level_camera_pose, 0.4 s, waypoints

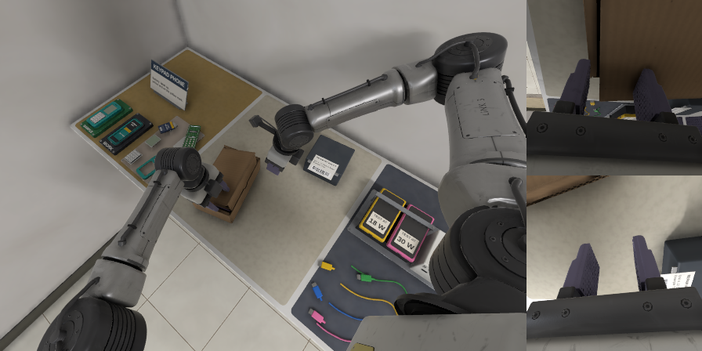R 41 607 381, -15 98 9, 50 0 87, 41. L -126 632 287, 32 95 -1, 44 -14 89, 51. Base. Head -52 61. Camera 735, 0 87 49, 100 0 0
R510652345485598509550500587041 L468658322532595499544486589051 B500500500 E500500

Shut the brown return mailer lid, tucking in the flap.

R511651346 L470661321509599486550507586050 E499499
